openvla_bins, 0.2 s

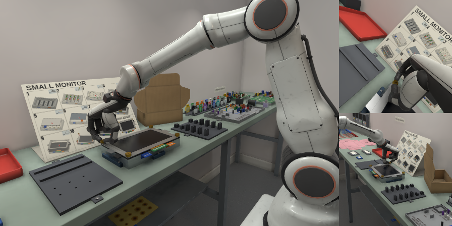R -250 115 765, -3 97 26, -89 -14 43, 4, tips 26 49 154, 26 84 157, 9 64 89, -14 60 80, -31 59 72. Base. Camera 339, -2 -97 -25

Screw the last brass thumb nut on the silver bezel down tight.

128 128 127 130 157 135 1 128 128 128 128 128 128 128 128 128 128 128 128 128 128 128 128 128 128
